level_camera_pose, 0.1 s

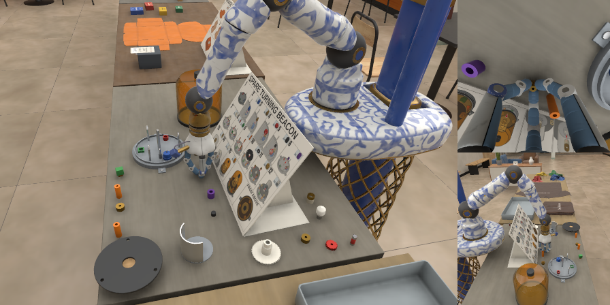R -62 704 831, 0 100 0, -22 0 98, 8, tips 0 -13 146, 9 6 146, -11 6 146. Base. Camera 722, 2 60 80, 100 -4 0
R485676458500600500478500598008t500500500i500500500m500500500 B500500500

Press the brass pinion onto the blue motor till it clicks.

R485676458500600500479500598000t500507497i492495495m507496496
